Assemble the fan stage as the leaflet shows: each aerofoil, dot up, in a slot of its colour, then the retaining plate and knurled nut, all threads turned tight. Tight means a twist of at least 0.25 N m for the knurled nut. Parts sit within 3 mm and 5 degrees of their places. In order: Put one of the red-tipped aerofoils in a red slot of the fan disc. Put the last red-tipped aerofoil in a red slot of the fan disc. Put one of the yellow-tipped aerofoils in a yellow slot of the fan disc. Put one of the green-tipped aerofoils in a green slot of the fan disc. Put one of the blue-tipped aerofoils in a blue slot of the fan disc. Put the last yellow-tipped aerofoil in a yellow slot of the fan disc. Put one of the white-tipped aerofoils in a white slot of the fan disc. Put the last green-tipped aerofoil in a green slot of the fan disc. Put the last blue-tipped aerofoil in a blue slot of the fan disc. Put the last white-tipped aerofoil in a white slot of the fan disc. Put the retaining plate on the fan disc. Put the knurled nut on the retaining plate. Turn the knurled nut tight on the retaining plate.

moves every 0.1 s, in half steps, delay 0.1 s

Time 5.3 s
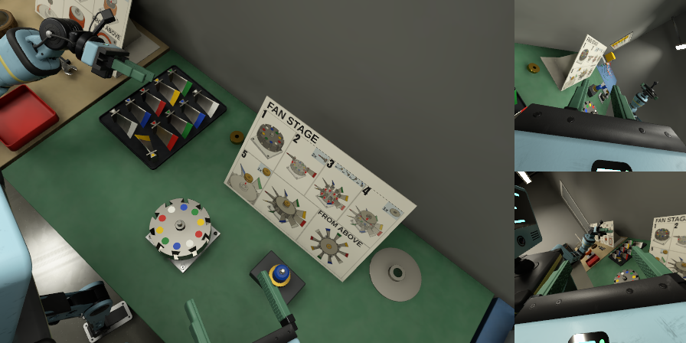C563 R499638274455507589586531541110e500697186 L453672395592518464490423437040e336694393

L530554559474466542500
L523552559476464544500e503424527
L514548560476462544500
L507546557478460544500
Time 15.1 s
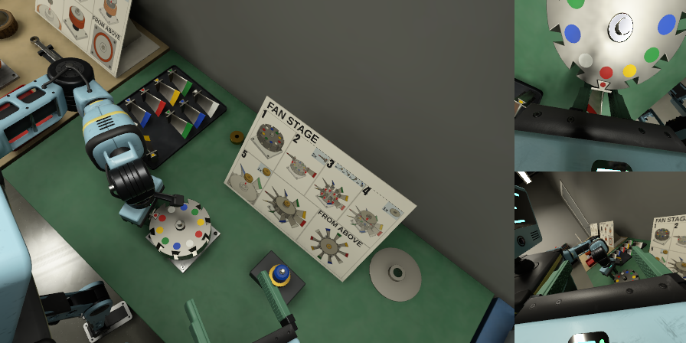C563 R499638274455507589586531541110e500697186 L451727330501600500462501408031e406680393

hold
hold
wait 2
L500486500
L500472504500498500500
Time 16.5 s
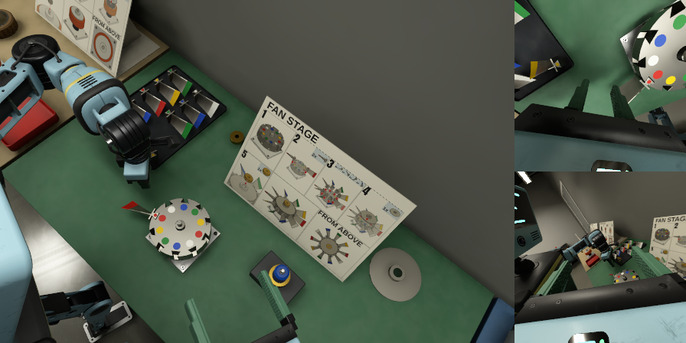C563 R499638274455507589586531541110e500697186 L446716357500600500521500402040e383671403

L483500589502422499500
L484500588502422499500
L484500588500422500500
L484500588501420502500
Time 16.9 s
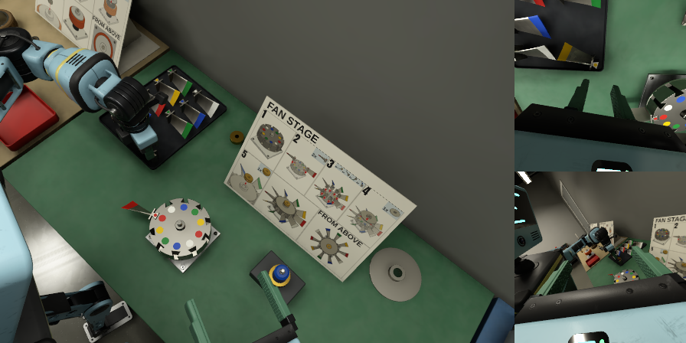C563 R499638274455507589586531541110e500697186 L443716376500600500571500430040e371670405

L484500588501420502500e463488502
L484500588502420499500e465486501
L484500588502420499500
L484500588502422499500
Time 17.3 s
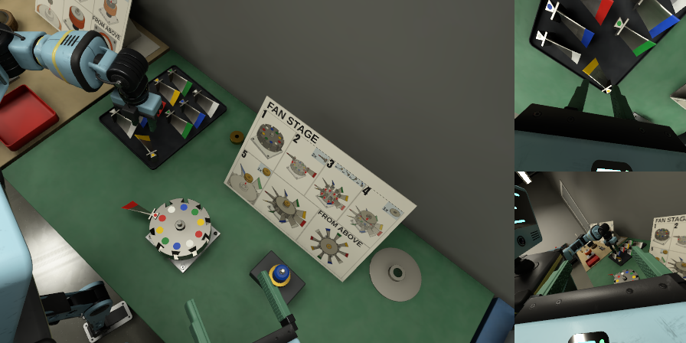C563 R499638274455507589586531541110e500697186 L440716395500600500599500483040e363668405

L484502591500424500500
L484506591501426502500
L484516591503430501500
L485526590502436499500
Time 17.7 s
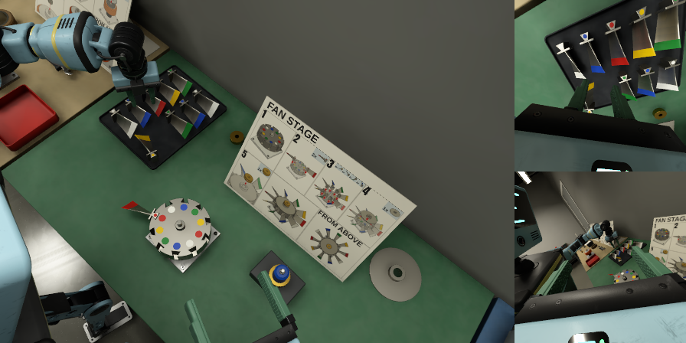C563 R499638274455507589586531541110e500697186 L437717414499600499592501539040e360668405

L485540578502446499500
L488548560503458501500
L494542535503472501500
L498532515500484500500
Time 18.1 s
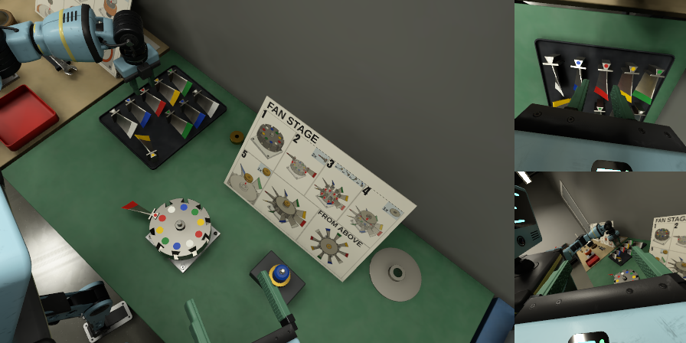C563 R499638274455507589586531541110e500697186 L434725429500600499571501570040e361671405

L500518504500492500500
L500508500
hold
L500502500
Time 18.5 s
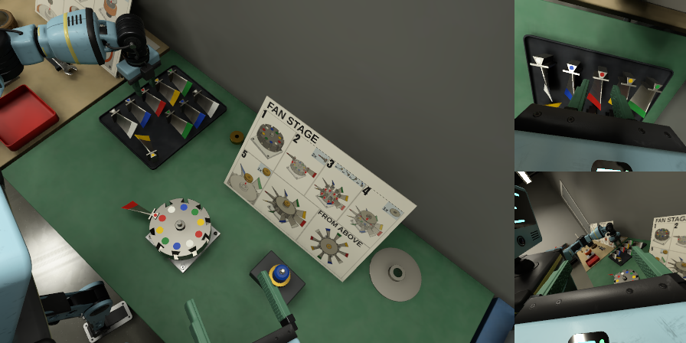C563 R499638274455507589586531541110e500697186 L434729430500600499567501574040e361672405

hold
hold
L500504500
L500510500
L500520500
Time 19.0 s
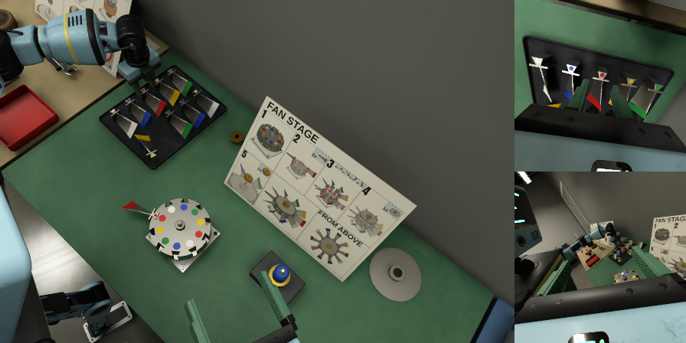C563 R499638274455507589586531541110e500697186 L434730431500600499568501574040e361672405

L498528501499500498500
L498532501
L500532500
L500524500
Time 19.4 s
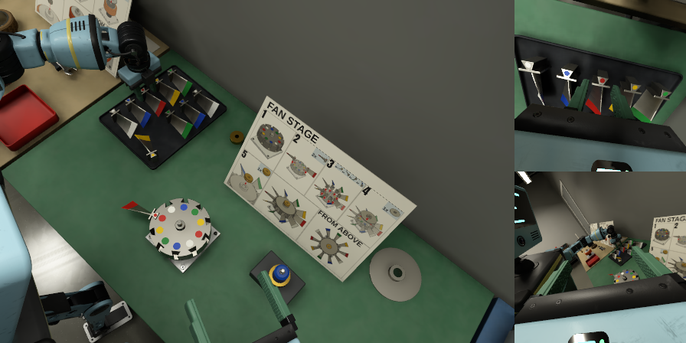C563 R499638274455507589586531541110e500697186 L434736431500600499568501574040e361674405

L500512500
hold
hold
L500500500500500500460
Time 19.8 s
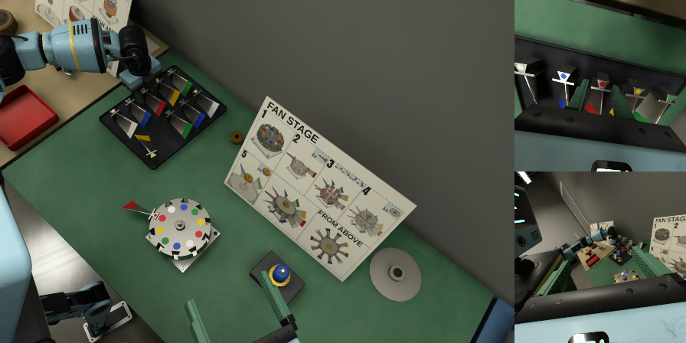C563 R499638274455507589586531541110e500697186 L434738431500600499568501574040e361675404

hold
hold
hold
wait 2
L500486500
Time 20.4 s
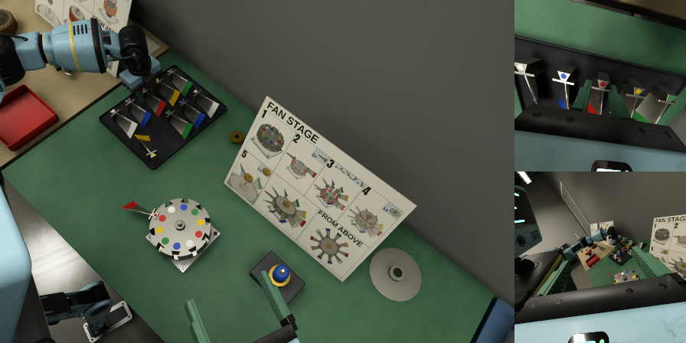C563 R499638274455507589586531541110e500697186 L434738431500600499568500574031e361675404

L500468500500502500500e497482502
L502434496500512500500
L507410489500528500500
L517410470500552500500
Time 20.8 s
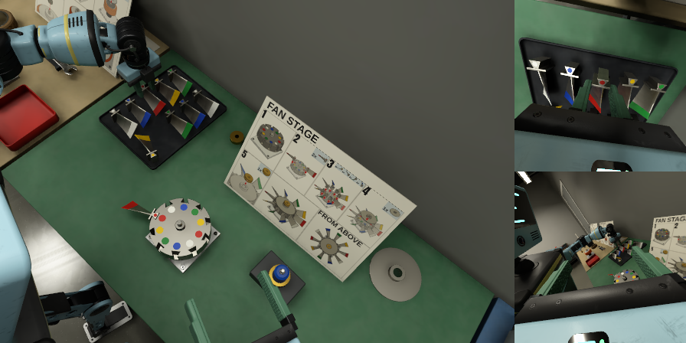C563 R499638274455507589586531541110e499697186 L435725430501600499575500566033e361670405

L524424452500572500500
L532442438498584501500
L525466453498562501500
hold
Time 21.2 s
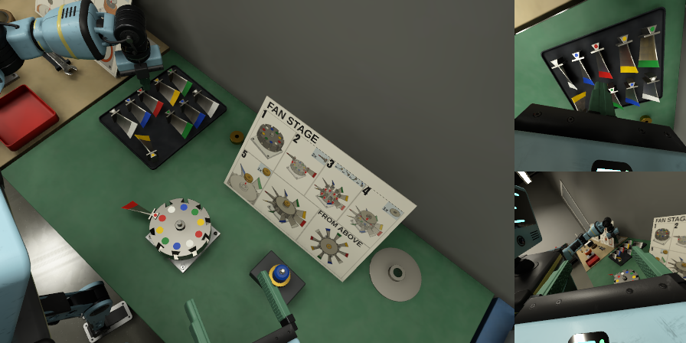C563 R499638274455507589586531541110e499697186 L440712419500600499598500520000e364667405

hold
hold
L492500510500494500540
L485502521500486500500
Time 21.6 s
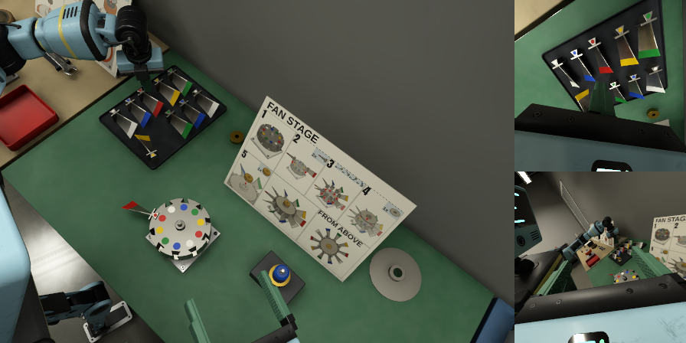C563 R499638274455507589586531541110e499697186 L439712419500600499598500520000e364667405

L473518540500462500500
L465536550503442501500
L473556540503436501500
L485566521502442499500
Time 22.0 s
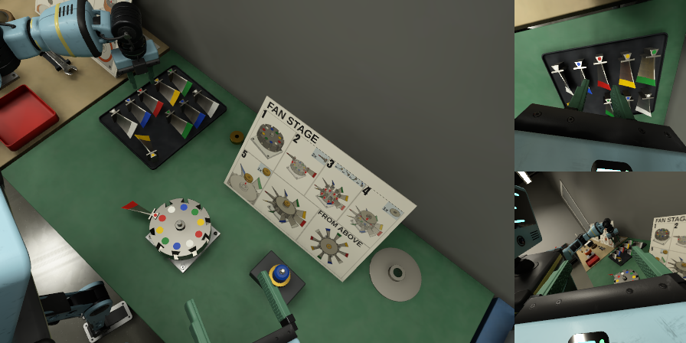C563 R499638274455507589586531541110e499697186 L434719428500600500584500554040e360669405

L494556509500460500500
L498536504500478500500
L500518500500490500500
L500508500
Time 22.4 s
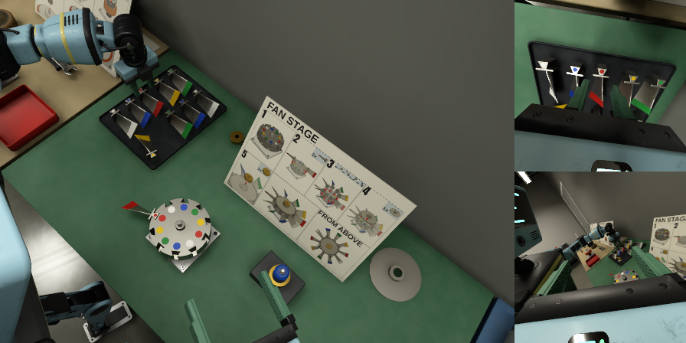C563 R499638274455507589586531541110e499697186 L433728429500600499571501570040e359672405

hold
L500500500
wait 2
L498504501
L498510501500498500500
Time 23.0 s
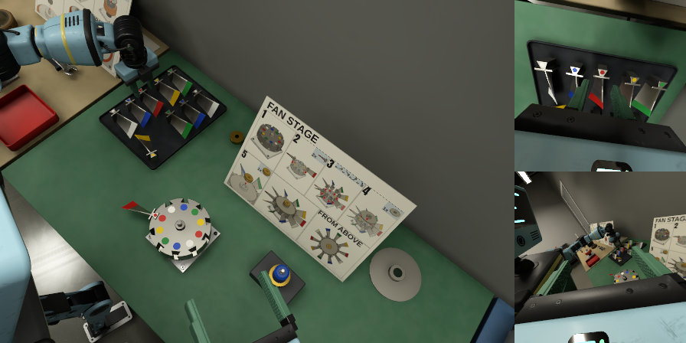C563 R499638274455507589586531541110e499697186 L433729429500600499571500570040e359672405

L495520503500492500500
L493530504500490500500
L495534503500492500500
L498532501
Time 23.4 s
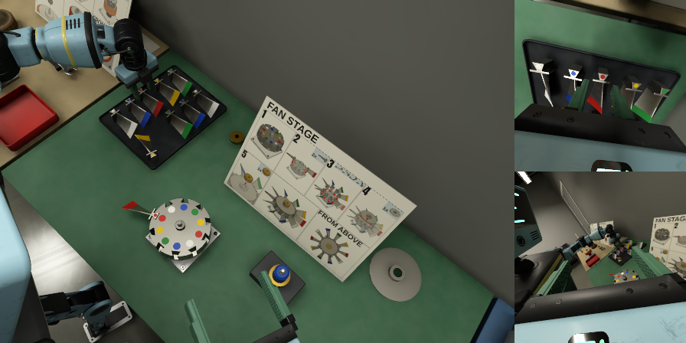C563 R499638274455507589586531541110e499697186 L432734430500600499568501574040e359673404

L500524500
L500514500
hold
hold
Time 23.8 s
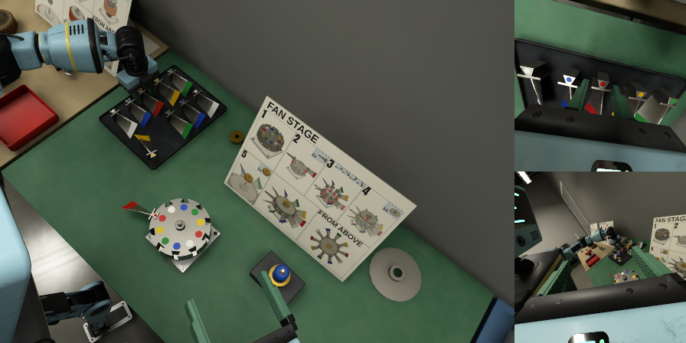C563 R499638274455507589586531541110e499697186 L432738430500600499567500574040e359674404

L500500500500500500460
hold
hold
hold
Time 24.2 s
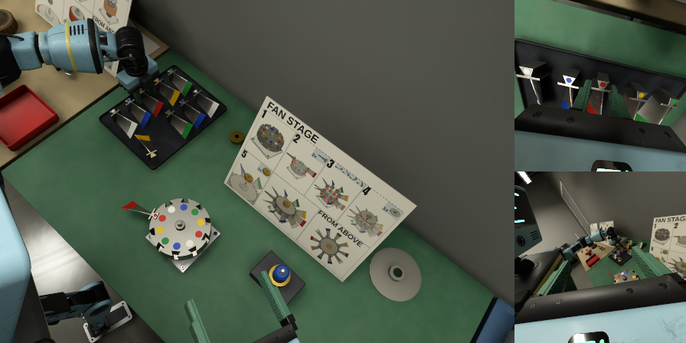C563 R499638274455507589586531541110e499697186 L432738430500600499567500574031e359674404

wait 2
L500486500
L500468500500502500500
L502434499500514500500
L505410490500528500500
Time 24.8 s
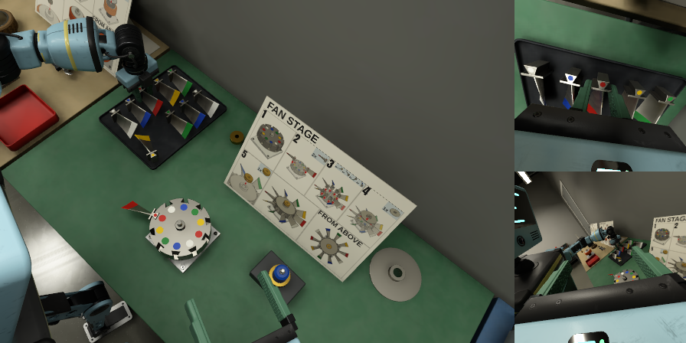C563 R499638274455507589586531541110e499697186 L432733430500600499568500573031e359672405

L517408470500550500500
L526424451500572500500e512474504
L534440438498586501500
L536454433498590501500
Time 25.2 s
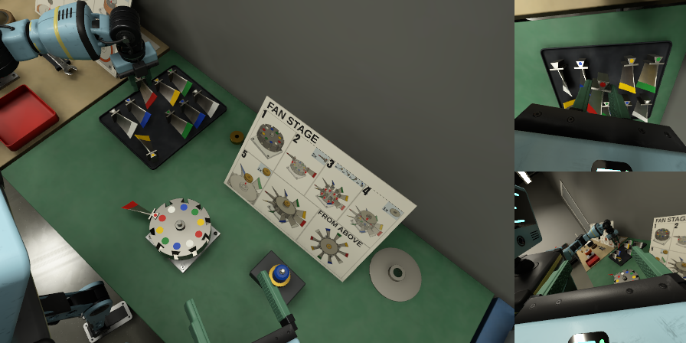C563 R499638274455507589586531541110e500697186 L436715423500600500593500538031e361667405

L536466430497594499500
L537476432499596498500
L537484432500598500500
L537488432500598500500
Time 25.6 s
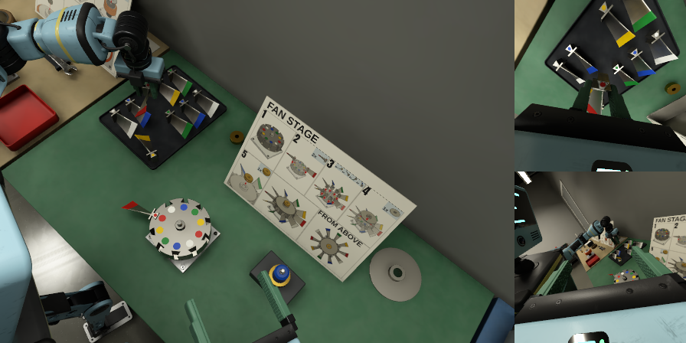C563 R499638274455507589586531541110e500697186 L443708408500600500595500468031e368667406

L534492434498598501500
L532496435498600501500e538498497
L533500437497602499500e540496496
L533500437497602499500
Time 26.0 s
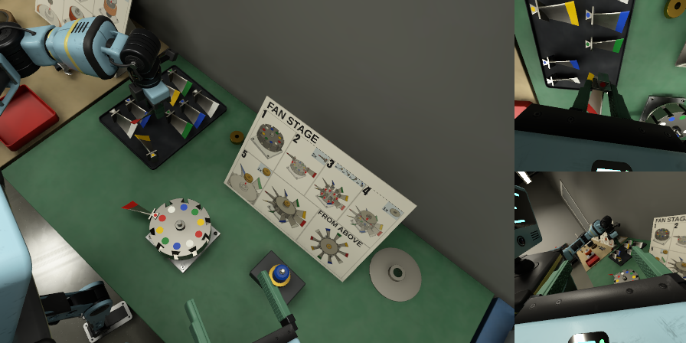C563 R499638274455507589586531541110e500697186 L450707393499600500548500412031e376667405

L532500438499600498500
L531500440499600498500
L531500440500602500500
L533500439498602501500
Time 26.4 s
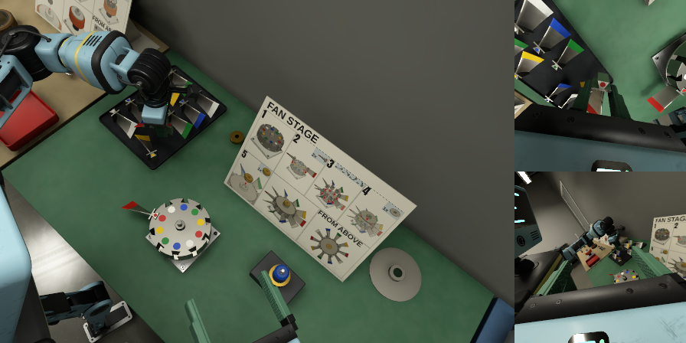C563 R499638274455507589586531541110e499697186 L457707380500600500475500403031e386668403

L533500439497602499500
L530500439497602499500
L530500439500602500500e550494482
L533498439500602500500
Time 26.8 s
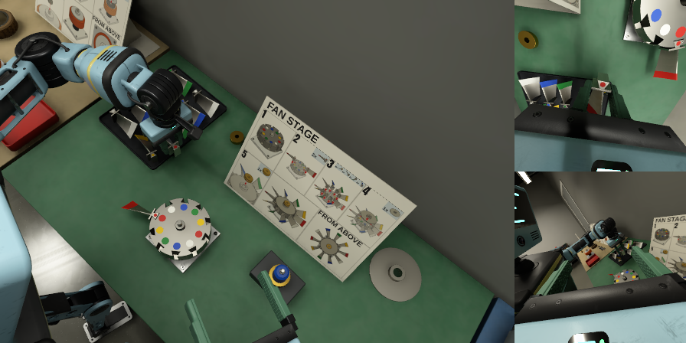C563 R499638274455507589586531541110e500697186 L463707367499600499415499448031e397668399

L533498439499602498500
L532500438497600499500
L533500437500600500500
L534500434500600500500
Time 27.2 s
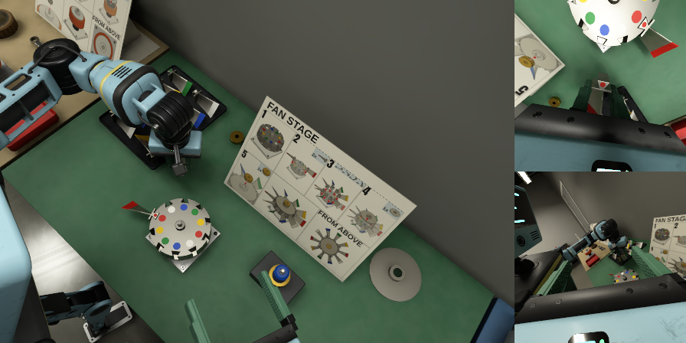C563 R499638274455507589586531541110e500697186 L470707353499600499402499520031e408668394

L534500434500600500500
L535500431498600501500e553478464
L536498430498598501500e552466463
L538498429499596498500e554476454
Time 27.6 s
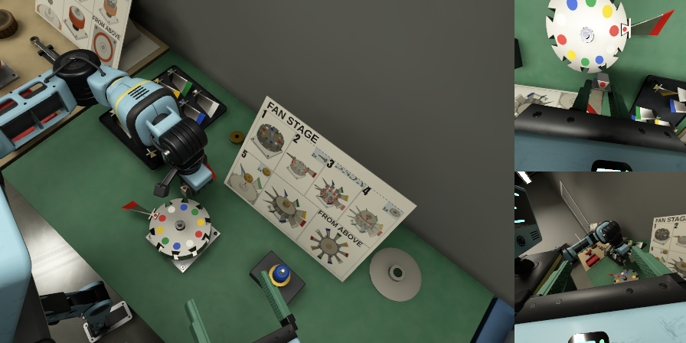C563 R499638274455507589586531541110e500697186 L478707339498600500442499582031e420664386

L539502423499594498500
L541506422500590500500
L539520426500580500500
L533530437499568498500
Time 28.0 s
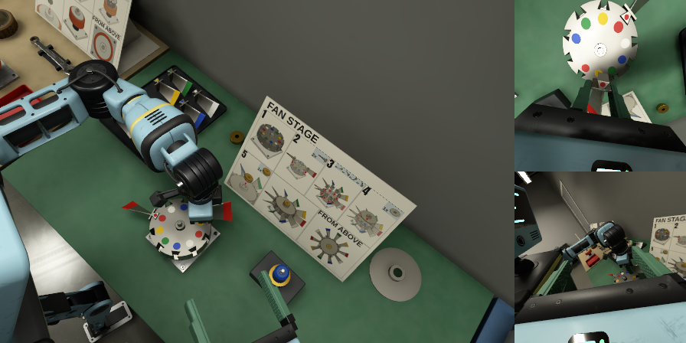C563 R499638274455507589586531541110e499697186 L486708322498600501507499600031e432664373

L521534458499548498500
L511528479500530500500
L505518492500514500500
L502508499500506500500
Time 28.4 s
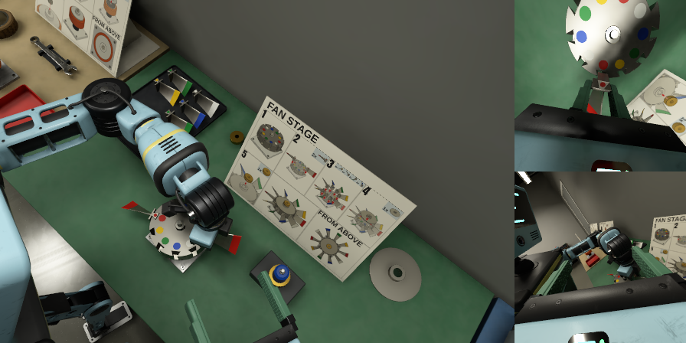C563 R499638274455507589586531541110e499697186 L490715314499600501538500593031e435666368

L498502501
L498500501
hold
hold
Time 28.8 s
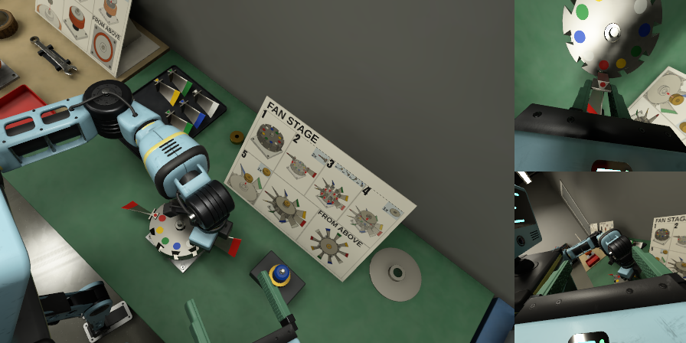C563 R499638274455507589586531541110e499697186 L490716314499600501539500592031e435667368

L500502500
L497504499499500498500
L496506498
L499506498499502498500
L499506498
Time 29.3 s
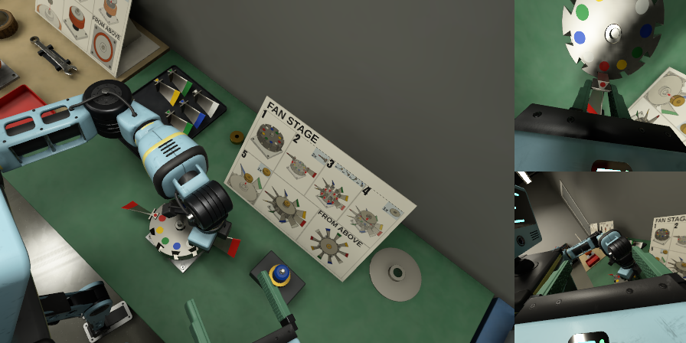C563 R499638274455507589586531541110e499697186 L490717314500600500539500592031e435667369

L500506500
L500508500
L500512500
L500516500
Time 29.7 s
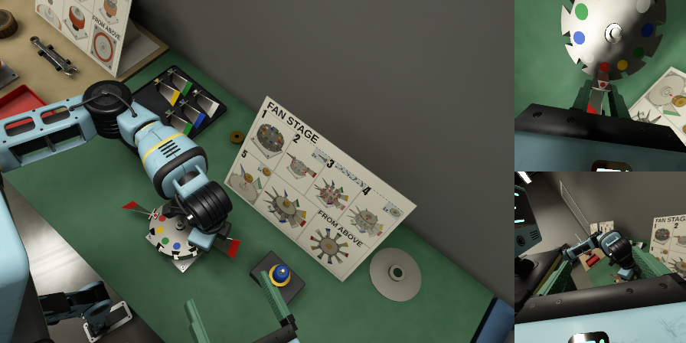C563 R499638274455507589586531541110e499697186 L490717314500600500540500592032e435668369

L500500500
hold
hold
hold
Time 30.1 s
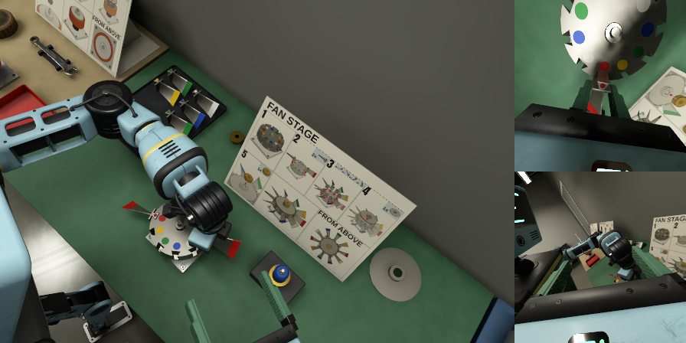C563 R499638274455507589586531541110e499697186 L490717314500600500540500592031e435668369

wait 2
L500498500
L502494499497498492500
L503492498496498486500
L500496500496498490500
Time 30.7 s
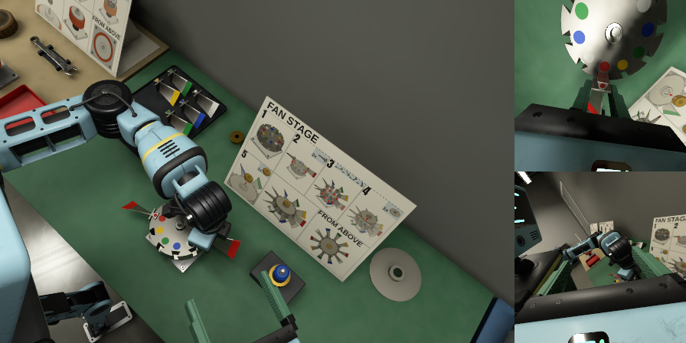C563 R500638274455507589586531541110e499697186 L490717314504600499539499592031e434668371

L500502500
L500506500
L502508499
L500510500
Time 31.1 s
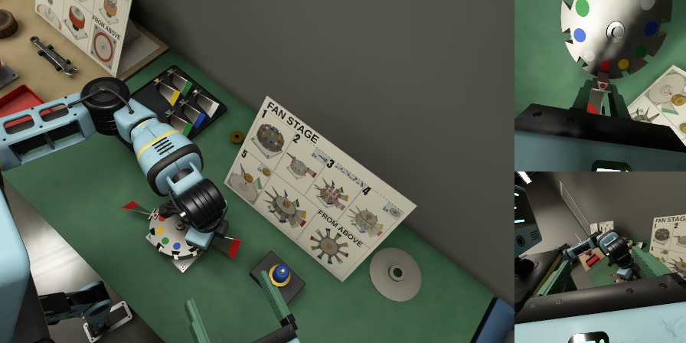C563 R500638274455507589586531541110e499697186 L490717314506600498538500592031e433669371

L500510500
L499512498
L499512498
L499512498
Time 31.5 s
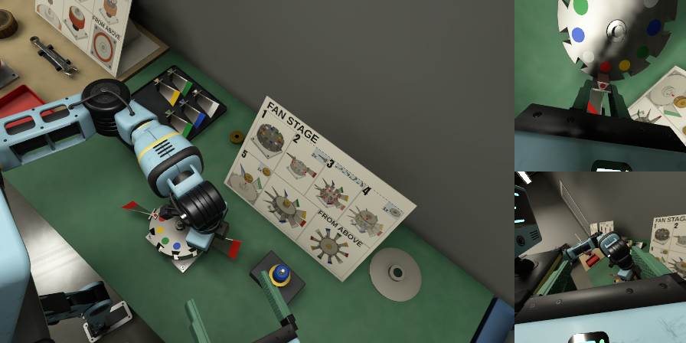C563 R500638274455507589586531541110e499697186 L490720314506600498538499592031e433670371

L499512498
L499512498
L499512498
L499510498
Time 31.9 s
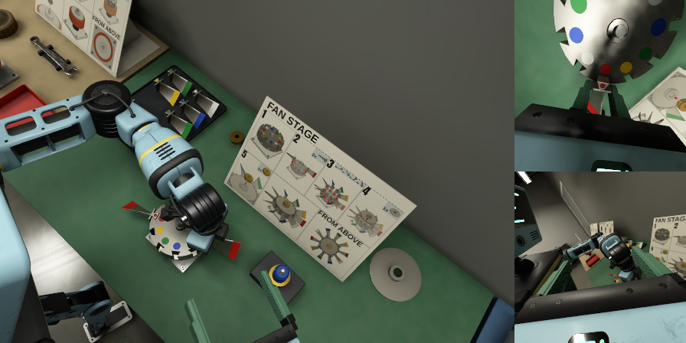C563 R499638274455507589586531541110e499697186 L490722314506600498538499592031e433671371

L499510498
L499512498
L499512498
L499512498
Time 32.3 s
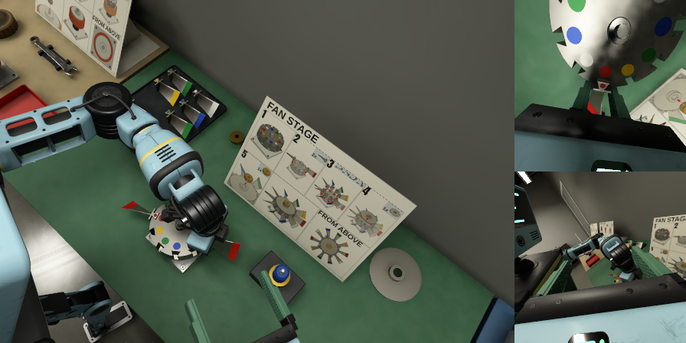C563 R499638274455507589586531541110e499697186 L490725314506600498538499592031e433672371

L499510498
hold
L499500498500500500500
hold
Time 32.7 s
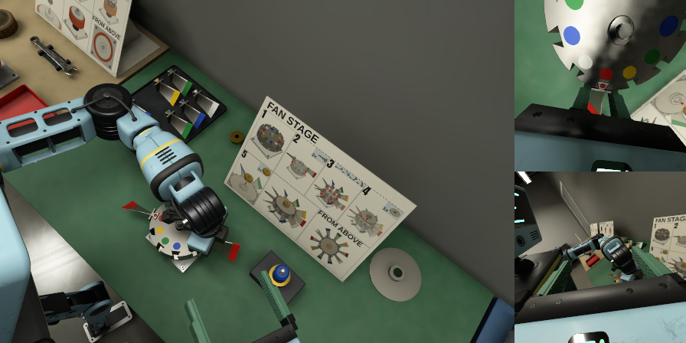C563 R499638274455507589586531541110e499697186 L490726314506600498539499592031e433673371

L499500498500500500510
L499500498500500500509
hold
hold
hold
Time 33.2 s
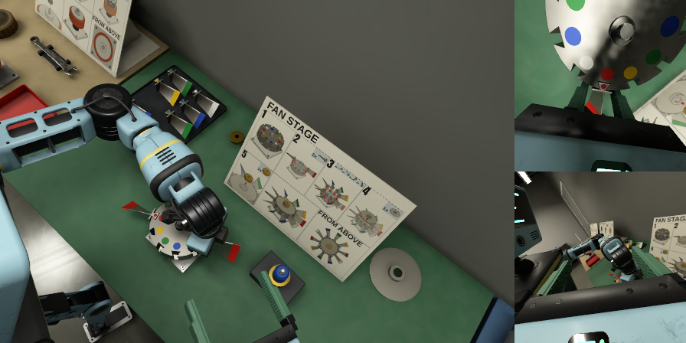C563 R499638274455507589586531541110e499697186 L490726314506600498539499592040e433673371

hold
L500486500
L499468503500498500500
L491442515500484500500
L479428530500468500500
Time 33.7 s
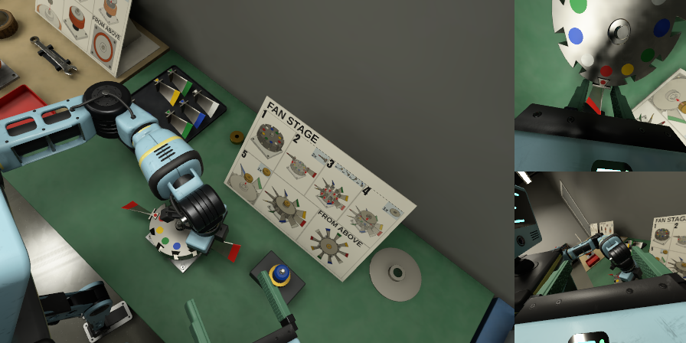C563 R500638274455507589586531541110e499697186 L489720315507600498534499594040e432670372

L462438552500450500500
L449464572501436502500
L444486580499428503500
L444496580499422503500
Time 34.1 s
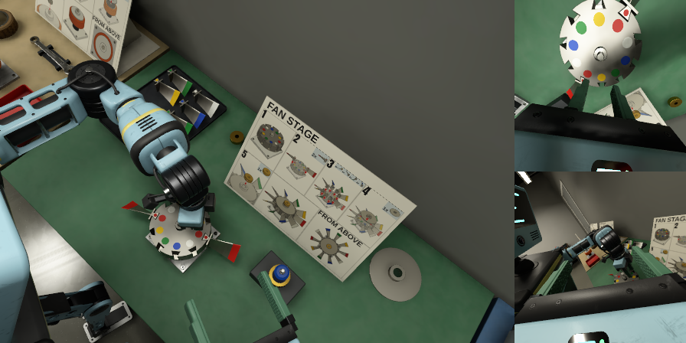C563 R499638274455507589586531541110e499697186 L479710329506600501491499600040e422666383

L445500577499416503500
L446500576499414503500
L445500575498414504500
L447500574498412504500
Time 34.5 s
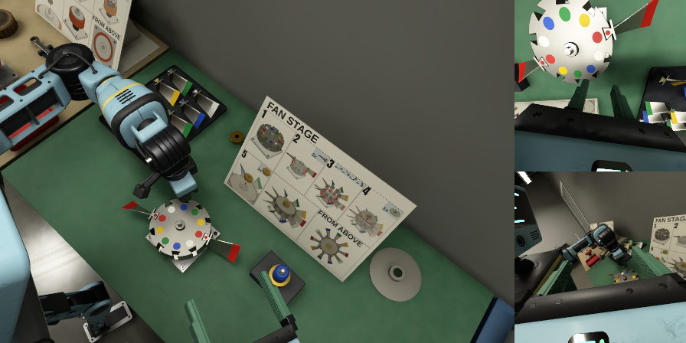C563 R499638274455507589586531541110e499697186 L468710345503600503433500575040e408667394

L449502572498412501500
L447506574498414501500
L447510574498414501500
L447518574498416501500e421500524
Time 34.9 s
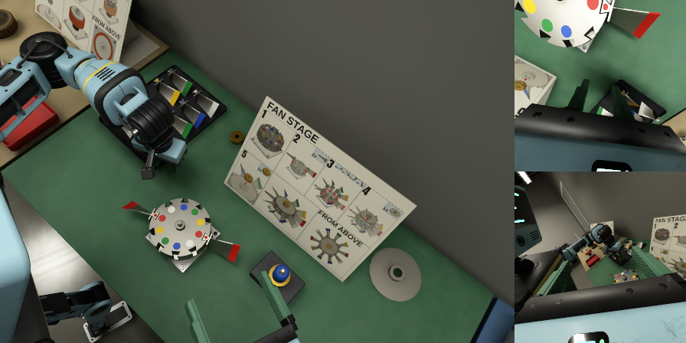C563 R499638274455507589586531541110e499697186 L457711361501600502402500519040e392668401

L448530575498420501500
L449542570498426501500
L457552560500436500500
L468558546500448500500
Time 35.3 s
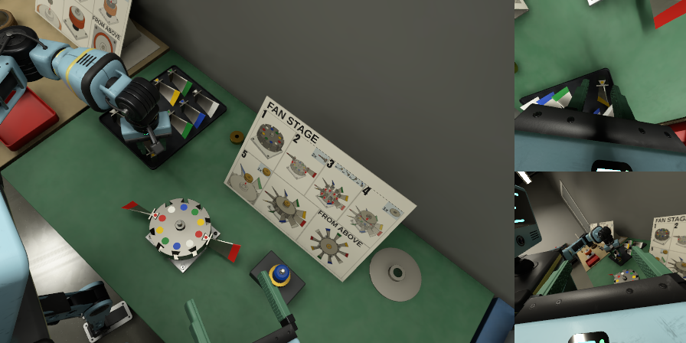C563 R499638274455507589586531541110e499697186 L447720376499600501407500464040e375670405

L482550528500464500500
L491536513500480500500
L498520504500490500500
hold
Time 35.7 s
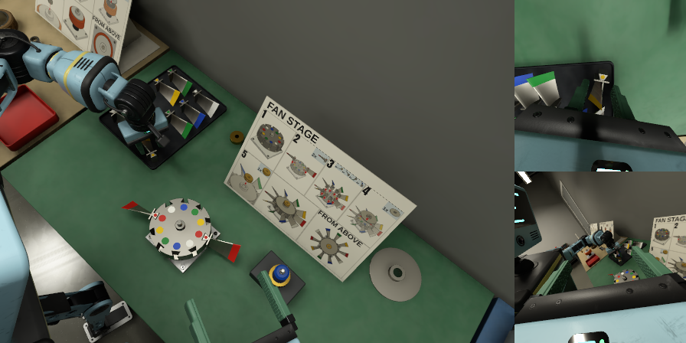C563 R499638274455507589586531541110e499697186 L444728380499600500415499447040e371673405

L500502500
hold
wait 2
L500504500
L498508501
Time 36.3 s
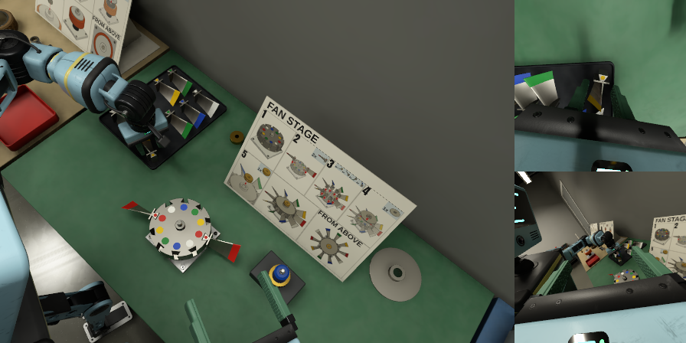C563 R499638274455507589586531541110e499697186 L444729380499600500415499447040e371673405

L495518503501500497500
L493528507
L495534503
L498532501500502500500
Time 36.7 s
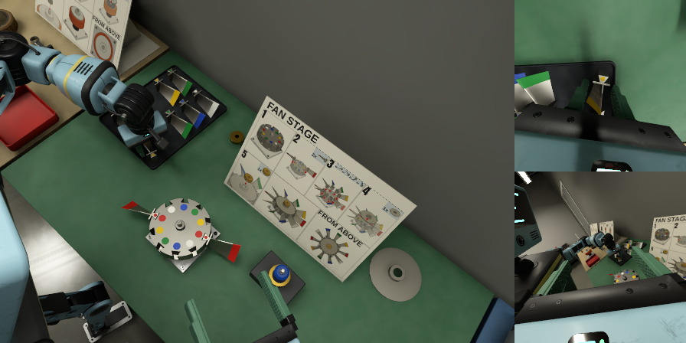C563 R499638274455507589586531541110e499697186 L443734381500600500415500447040e369674404

L500524500
L500514500
hold
hold
